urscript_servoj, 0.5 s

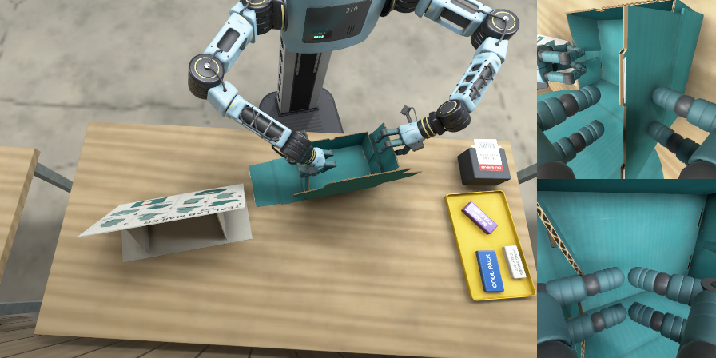R joints 98 45 -109 96 114 -57 -48, 495 -106 851, 1 44 -90, 0 90 44, 2, tips 18 -9 109, 19 9 109, -19 9 109, -19 -8 107. L joints 91 51 -96 97 126 -55 -56, 494 76 918, 0 -70 -71, 0 71 -70, 41, tips 19 29 113, 19 -29 113, -19 -29 113, -19 28 113. Torso joints 610. Base. Camera 839 -349 1857, -32 6 -95, 19 98 0
servoj([1.7134, 0.7924, -1.9084, 1.6839, 1.9920, -0.9875, -0.8434]) # right
rq_move(250) # right
set_thumb([0.018, -0.009, 0.109]) # right
set_index([0.019, 0.009, 0.109]) # right
set_middle([-0.019, 0.009, 0.109]) # right
set_ring([-0.019, -0.008, 0.107]) # right
servoj([1.5926, 0.8836, -1.6708, 1.6952, 2.2029, -0.9675, -0.9807]) # left
rq_move(161) # left
set_thumb([0.019, 0.029, 0.113]) # left
set_index([0.019, -0.029, 0.113]) # left
set_middle([-0.019, -0.029, 0.113]) # left
set_ring([-0.019, 0.028, 0.113]) # left
set_torso([0.610])
set_base([0.000, 0.000, 0.0000])

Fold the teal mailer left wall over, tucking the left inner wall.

servoj([1.6791, 0.7930, -1.8990, 1.6528, 2.0196, -0.9784, -0.8975]) # right
rq_move(244) # right
set_thumb([0.019, -0.012, 0.111]) # right
set_middle([-0.019, 0.010, 0.109]) # right
set_ring([-0.019, -0.016, 0.113]) # right
servoj([1.5903, 0.8722, -1.6687, 1.6857, 2.2043, -0.9649, -0.9784]) # left
rq_move(159) # left
set_thumb([0.018, 0.029, 0.113]) # left
set_middle([-0.019, -0.029, 0.114]) # left
set_ring([-0.019, 0.029, 0.113]) # left
